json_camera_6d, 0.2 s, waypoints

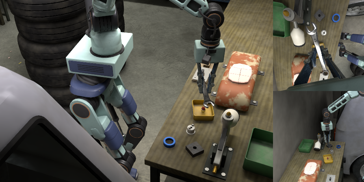R 254 -14 1169, 5 80 60, -100 2 5, 18. Base. Camera 899, -4 -79 -61
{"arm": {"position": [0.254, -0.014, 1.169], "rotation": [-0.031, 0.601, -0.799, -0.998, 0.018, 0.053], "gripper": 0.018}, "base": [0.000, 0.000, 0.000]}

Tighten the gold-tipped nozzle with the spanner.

{"arm": {"position": [0.212, -0.020, 1.199], "rotation": [-0.150, 0.602, -0.785, -0.988, -0.061, 0.142], "gripper": 0.000}, "base": [0.000, 0.000, 0.000]}
